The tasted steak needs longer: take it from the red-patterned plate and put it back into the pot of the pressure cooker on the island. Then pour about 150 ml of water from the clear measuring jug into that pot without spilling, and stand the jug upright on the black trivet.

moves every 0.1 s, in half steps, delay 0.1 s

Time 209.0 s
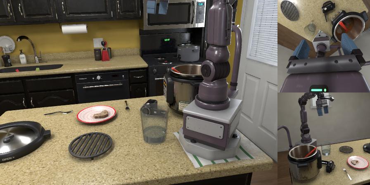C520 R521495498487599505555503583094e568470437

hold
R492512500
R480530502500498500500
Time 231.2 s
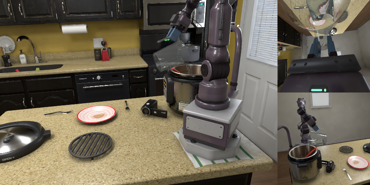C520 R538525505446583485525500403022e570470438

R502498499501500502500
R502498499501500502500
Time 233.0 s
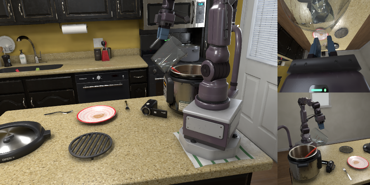C520 R526524502485599496525500403022e568470437

R495500497
R499498498501500498500
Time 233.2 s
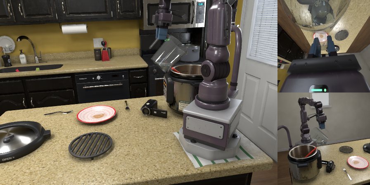C520 R526524502488599497525500403022e568470438

R500498500
hold
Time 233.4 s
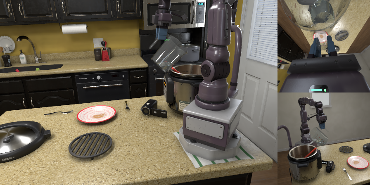C520 R526524502489599497525500403022e568470438

hold
hold
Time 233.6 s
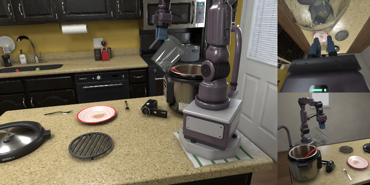C520 R526524502488599497525500403022e568470438

hold
hold
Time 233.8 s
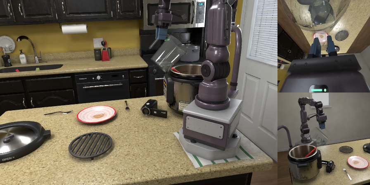C520 R526524502488599497525500403022e568470438

R500500500499500498500
hold
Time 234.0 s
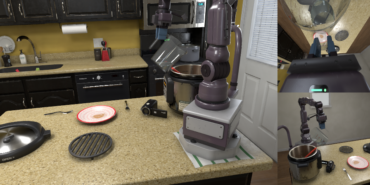C520 R526524502489599497525500403022e568470438

hold
hold
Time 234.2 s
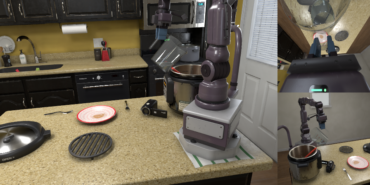C520 R526524502489599497525500403022e568470438

hold
hold
